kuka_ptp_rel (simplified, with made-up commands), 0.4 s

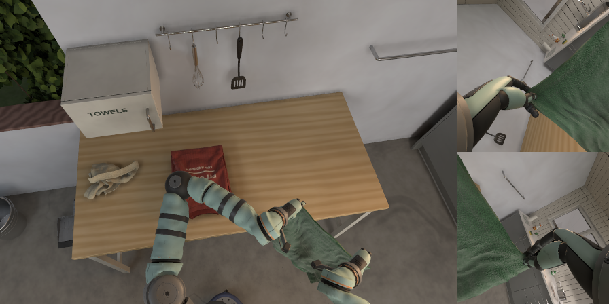R joints 97 47 -75 110 88 -118 119, 505 -103 1340, 30 -25 -92, 95 0 32, 0, tips 13 33 105, 19 44 106, 4 32 101. L joints 79 63 -58 124 79 -102 109, 482 140 1331, 31 1 -95, -95 0 -31, 0, tips 18 -58 97, 17 -67 105, 5 -27 98. Torso joints 456. Base. Camera 112 64 2335, 32 34 -89, 73 -69 0

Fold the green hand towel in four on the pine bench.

R: PTP_REL {A1 -0.32, A2 2.70, A3 0.37, A4 3.14, A5 0.34, A6 -0.06, A7 0.82}
L: PTP_REL {A1 1.94, A2 -1.48, A3 -0.93, A4 0.98, A5 1.46, A6 -3.15, A7 3.11}
SET_base({forward 55.3, left 84.0, turn_left -1.86})
